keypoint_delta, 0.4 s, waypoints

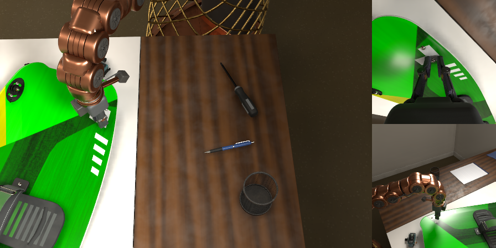R -238 1016 539, 0 100 2, 64 1 -77, 15. Camera 1082, -1 89 46, 100 1 0

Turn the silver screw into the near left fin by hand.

R500500500488500471512499528
